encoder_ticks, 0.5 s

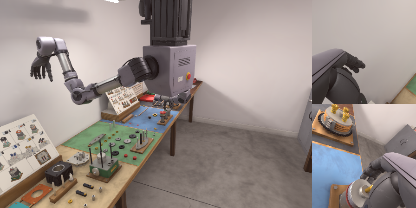R joints 6 26 73 -10 -88 102, 385 -576 910, 0 1 -100, -26 -96 -1, 56, tips 15 10 124, 24 81 126, 5 81 125, -12 42 56, -28 40 51. L joints 56 27 95 28 -114 3, 593 425 1370, 0 0 -100, -100 0 0, 96, tips 15 12 123, 26 -105 124, 5 -106 125, -16 -106 122, -40 -102 103. Torso joints 789. Base. Camera -589 918 1618, 56 -75 -35, -80 -60 0
2116,2339,2881,1929,1052,3206,56,15,10,124,24,81,126,5,81,125,-12,42,56,-28,40,51,2689,2350,3133,2362,749,2079,96,15,12,123,26,-105,124,5,-106,125,-16,-106,122,-40,-102,103,789,0,0,2048

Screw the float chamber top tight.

1891,2480,3044,2124,1477,2715,55,15,11,124,23,81,126,5,82,126,-12,40,62,-28,38,56,2689,2350,3134,2361,749,2078,96,15,12,123,26,-105,124,5,-106,125,-16,-106,122,-40,-102,103,789,0,0,2048
